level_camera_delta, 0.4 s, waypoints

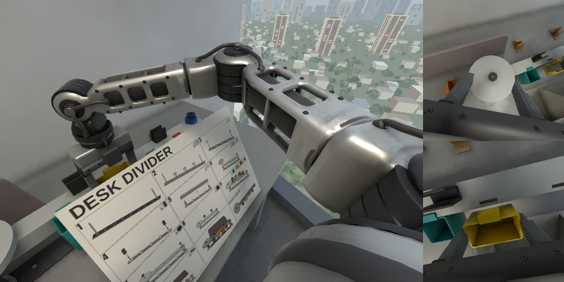R -234 350 298, 1 100 0, 60 -1 80, 85. L -446 183 61, -20 82 53, 94 0 35, 72. Base. Head -40 38. Camera 1249, 0 62 79, 100 0 0

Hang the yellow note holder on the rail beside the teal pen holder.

R497504503500500500496 L500500500 B500500500
